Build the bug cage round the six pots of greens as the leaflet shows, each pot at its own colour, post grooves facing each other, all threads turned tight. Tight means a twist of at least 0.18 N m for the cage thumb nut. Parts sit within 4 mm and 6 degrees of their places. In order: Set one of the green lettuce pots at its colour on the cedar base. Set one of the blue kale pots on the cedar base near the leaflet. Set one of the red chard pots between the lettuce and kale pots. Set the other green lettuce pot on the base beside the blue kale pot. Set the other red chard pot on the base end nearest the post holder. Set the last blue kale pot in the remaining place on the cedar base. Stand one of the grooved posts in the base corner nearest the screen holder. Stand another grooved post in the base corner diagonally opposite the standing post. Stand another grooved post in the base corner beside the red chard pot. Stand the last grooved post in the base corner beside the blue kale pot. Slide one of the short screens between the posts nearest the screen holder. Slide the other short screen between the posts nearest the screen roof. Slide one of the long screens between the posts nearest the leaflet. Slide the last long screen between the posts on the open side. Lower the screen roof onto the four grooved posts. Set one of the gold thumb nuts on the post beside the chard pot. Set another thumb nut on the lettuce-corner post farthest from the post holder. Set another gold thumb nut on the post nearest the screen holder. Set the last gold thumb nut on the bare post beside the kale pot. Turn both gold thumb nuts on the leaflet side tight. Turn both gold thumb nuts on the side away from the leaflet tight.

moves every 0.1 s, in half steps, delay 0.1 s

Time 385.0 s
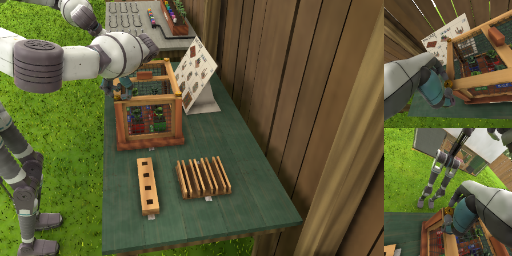C535 R435669544499600500404500526015t524533633i526582635m509554593e409590448 L416668631500600500413500450015t524470633i527425636m509446593e330618715

Rt500501501i500501501m500500502 Lt500495499i500503498m500500496
R500502500500502500500t500499501i500501501 L500502500500502500500t500493498i501506497
R501502498500514500500t500501500i500498500m500501501 L500502500500514500500m500500496
R501502498500530500500t500505498i501494498m500500496 L502502501500528500500t500494498i501508497m500500496e477478518
R501500498500550500500i501494498 L502502501500546500500m500500496
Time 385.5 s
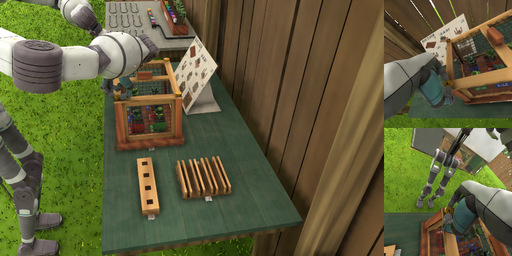C535 R435669544499600500405500531011t524536633i526580635m509554592e409590447 L416669631500600500411500454010t525465633i527425635m509446589e329617716

R503500500500566500500t501506498i501493498m500500496e463496446 L503502500500560500500m500500496
R504500498500582500500m500500496 L502502501500572500500t500496498m500500496
R505500496500594500500m500500496 L502502501499578502500
R504502495502596501500m500500496e440488423 L502502501497576500500m500500496
R504500495503590500500m500500496 L503504500497572500500
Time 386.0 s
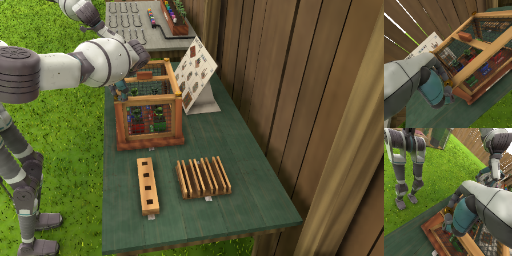C535 R435669544500600498443501582009t524537633i526578635m509554585e398590432 L417668631499600501400499509009t525465633i526424636m509445582e318608723

R504500495501580498500m500500496 L504502501498566499500e489470512
R504500495501572498500 L504502501498562499500m500499498
R501502496501566498500m500501497 L503502500497562500500
R501502496503562500500 L503502500497562500500
R501502496503560500500e473512480 L503504500499562502500
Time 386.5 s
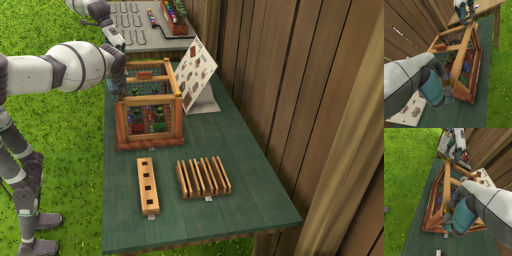C535 R436669543499600499513501599009t524537633i526578635m509554580e387585419 L417668630500600501424499565010t525465633i526424636m509445579e316601725

R499502494500560500500e471536482 L501504498500566500500
R499504494498562499500 L502504497500574500500
R499504494498564499500 L502504497500580503500
R501504496498566499500 L501504498500586503500
R501504496498570499500 L500504497500592503500e580516462
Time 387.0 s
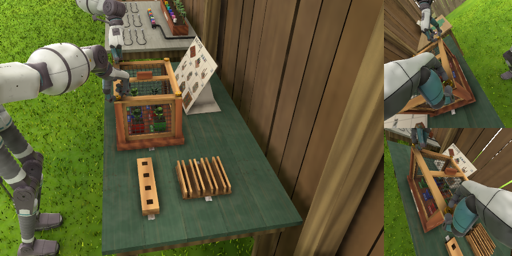C535 R435669543499600500565501576009t524537632i526578635m509555579e382591416 L417668630501600501480500598010t525464633i526424636m509444578e326602721

R499504494498576499500 L500504497502596501500
R499504494497582498500 L500504497502596501500
R498504496497584498500 L500504500502590501500e583502452
R498504496497580498500 L500504500503580502500
R498504496496568499500t500503499i501497499 L500502500503566502500t499498499i501505498
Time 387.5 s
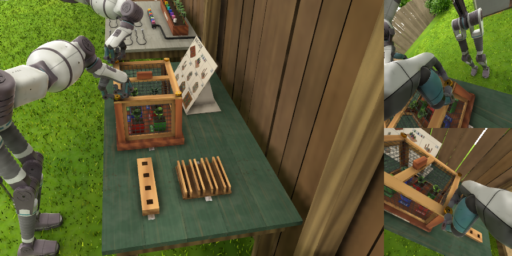C535 R435669542500600501599500515010t525537632i526578635m509555579e388599423 L417668629501600499561500579010t525464633i526424636m509444578e347606710

R500504497496552499500t500501500i500499500e539522551 L500502500502548501500t500499500i500501500
R501502498497528500500t500499500i500501500 L500502500502524501500t500501500i500499500
R501500498497496500500 L500500500502496501500
R501500498498466499500t500499500i500501500 L502500501502470501500t500502500
R501500498500444500500t500499500i500502500 L502500501502448501500t500502500i500499500e463496527
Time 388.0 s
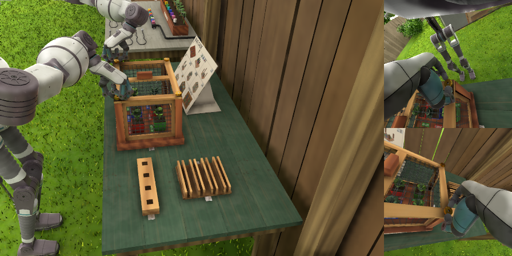C535 R435669542500600501598500480012t525535633i526579635m509555579e395604432 L417668628500600500583500556011t525465633i526422636m509444578e354606705

R503500500500428500500t500496501i499505500 L502500501500432500500t500505500i499496500
R504498501503418500500t500495501e449460441 L502498504498418499500t500506500i499491499m500501506
R503498502503416500500t499498500m500499503 L501500506498408499500t499503500i499493499m500501507
R502498501503420500500m500500507 L501500506498404499500t499500500i500497499m500499509e413488548
R503498502504426501500m500498509 L502500504497406498500t499497500m500500508
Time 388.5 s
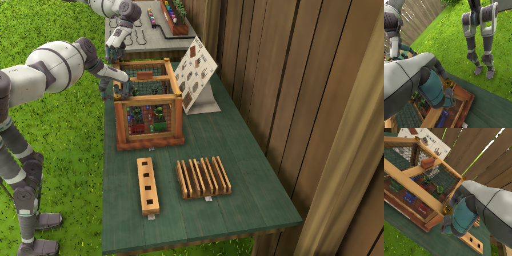C535 R435669542500600499590501544019t525531633i526584635m509555579e384596419 L417668629499600502531499595021t525472633i525415635m509446583e340605715

R503498502504430501500m500499509 L502500504497410498500i500501500m500500507
R504500501503436500500m500500507e499474494 L499502504497416498500m500501504
R504498501503438500500e509468504 L499498504497424498500m500500502
R505498504503440500500m500501502 L498500503498430499500
R504498505502442501500 L499500502500436497500
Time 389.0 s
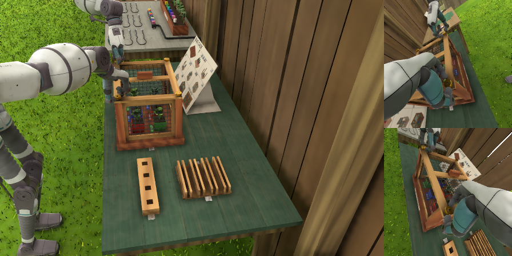C535 R435669542500600499546500589017t524532633i525584635m509554592e382588416 L417668630499600501453499588018t524469633i525415635m509446592e321601723

R502502504500440503500m500500501 L497502500500438497500e469518505
R502498504502436501500 L499500502500438497500
R502498504502434501500e534508532 L499500502500440497500
R500500503500426500500 L497500500501438498500
R499500504500416500500 L497500500500432500500
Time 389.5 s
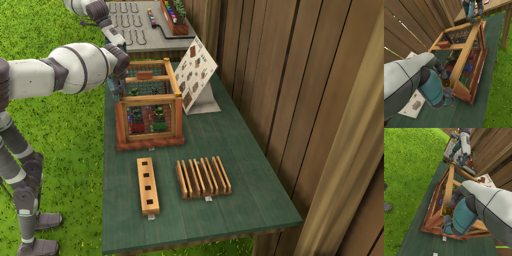C535 R436669543500600500490500600017t524532633i525584635m509554593e388589421 L417668631499600500412499547018t524468633i525415635m509445593e314603725

R498502506499408502500e561516569 L497502500500428500500
R498500506499402502500 L499500502501424498500
R496498505499408502500e559504578 L500500500501424498500
R498500503499420502500 L498500499503428500500
R499500502498436499500t500504500i501496500 L497500498503442500500t500496500i501504500
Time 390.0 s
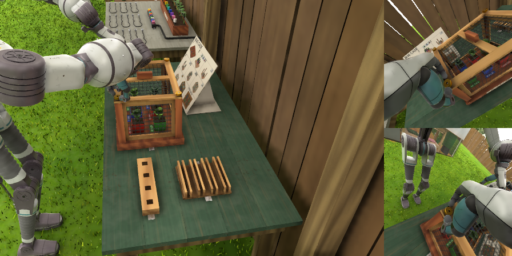C535 R435669544500600501420499560017t524532633i525584635m509554593e403592438 L416669631499600498402499482018t524468633i525415635m509445593e321613720

R497504500497454500500t500505500e530498544 L497504498503456500500i501505500e545526473
R497504500497472500500i501496500 L498504499504474501500t500496500
Ri500496500 Li500505500
R500500500t500498500i499500500 L500500500502498501500t500502500
Rt500500499i500498499m500500498 Li499500500
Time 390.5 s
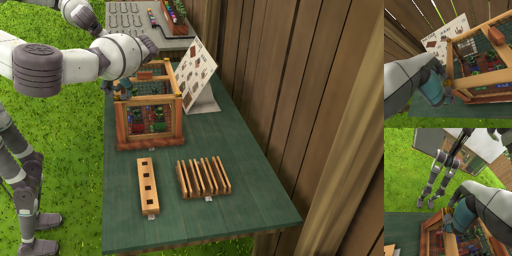C535 R435669544499600500404499526011t525536633i526580635m509554593e409592447 L416669631500600500413500450011t524465633i526421635m509445593e330619715

Rt500503498i501496498m500499496 Lt500498499i500501499m500500498
Rt500505498i501494498 Lt501495498i501504498m500501496
Rm500500496 Lt500494498i501505498
Rt501506499i501494499m500500496 Lt500493498i501507498m500500496
Ri501494498m500500496 Lm500500496
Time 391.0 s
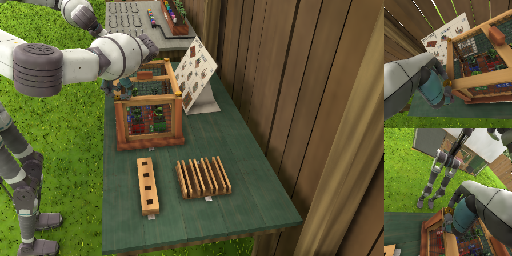C535 R435669544499600500404500527010t524536632i526578634m509553589e409592448 L416669631500600500413500450010t525464633i526422635m509446589e330619715

Rm500500496 L501500498m500500496
Rt500507498i501493498m500500496 Lt501493498i501507498m500500496
Rm500500496 L501502498m500500496
Rm500500497 Lm500500496
hold
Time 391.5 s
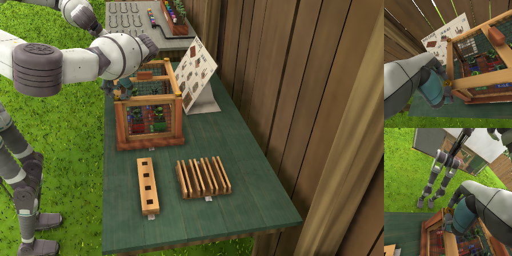C535 R435669544500600500404500527009t524537633i526578635m509554582e409592448 L416669631500600500413500450009t524464633i526423635m509446583e330619715

Ri501493497m500501498 Lm500499497
R502502501500504500500 L502502501500504500500
R502502501500516500500 L502502501500516500500
R503502500500534500500t501506498m500501499 L502502501500532500500
R503502500500554500500e472498457 L502502501500550500500
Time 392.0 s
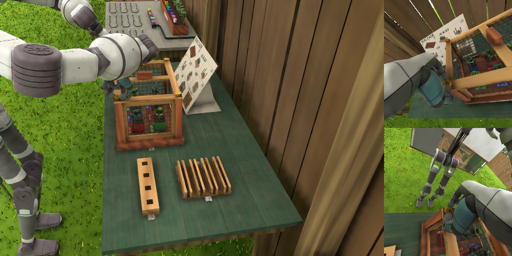C535 R435669544500600500405500531009t524537633i526578635m509555579e408593446 L416669630500600500411500454009t524464633i526423635m509445579e329618715

R504502498500570500500 L502502501500564500500
R504500498500586500500 L503502502498574499500
R505502496502594501500e441490422 L504502501498578499500
R505502496502594501500 L504502501498574499500
R504502495503590500500 L504502501497570500500
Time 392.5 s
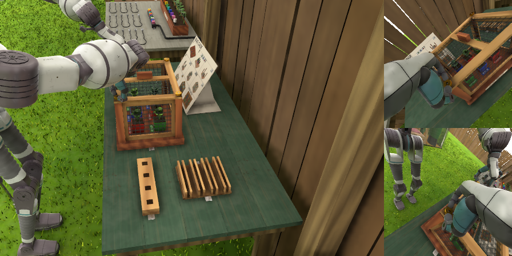C535 R435669544500600499446501584010t524536633i526578635m509555578e397591431 L417669630499600501401499512009t525464633i526423635m509445579e318609722

R504502495503582500500 L504502501497568500500e490466510
R504502495503574500500 L504502501497566500500
R502502494501568498500 L504502501498562499500
R501504496500562500500 L503502500497562500500
R501502496500560500500e472520477 L503502500499564502500
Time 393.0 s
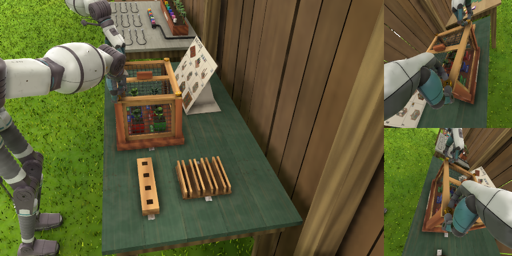C535 R436669543499600499517501599010t525537633i526578635m509555578e386587419 L417669630500600501426499568009t525464633i526423635m509445579e316602724

R499502494501562498500e471542479 L506502499500568500500
R500504493501564498500 L505502496500576500500
R500504493500564500500 L502502497500582503500
R501504496498566499500 L502502497500588503500e575514466
R499504494498570499500 L502502497502594501500
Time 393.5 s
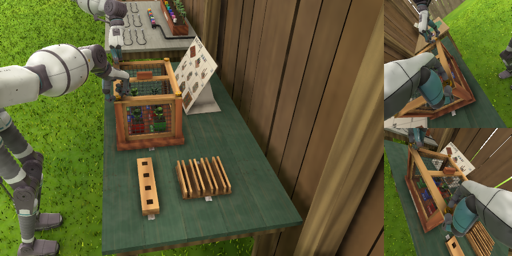C535 R435669543499600500568501574010t525537633i526578635m509555578e381594415 L417669630500600501484499599009t525464633i526423635m509445579e327605721

R499504494498578499500 L501502496502596501500
R499506494498586499500 L501502496500596503500e588506448
R498504496498584499500 L501502496500588503500
R498504496497578498500i501494498 L501502496502576501500t500494498i501506497m500499500
R498506496496564499500t500503499i500498499 L500502497504560501500t500497499i501503499
